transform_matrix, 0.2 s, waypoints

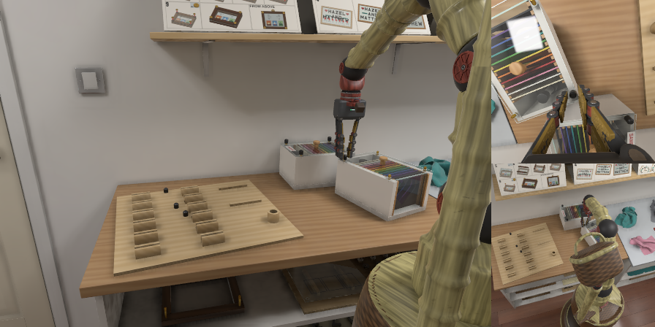R 563 -232 163, 0 0 -100, 38 93 0, 24. Base. Camera -204 584 487, 83 -46 -32, -48 -87 0
matrix: -0.925 0.379 -0.004 0.563 0.379 0.925 -0.001 -0.232 0.003 -0.003 -1.000 0.163; gripper: 0.024
base: 0.000 0.000 0.000

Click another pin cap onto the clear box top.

matrix: -0.930 0.368 -0.003 0.566 0.368 0.930 -0.001 -0.227 0.002 -0.002 -1.000 0.173
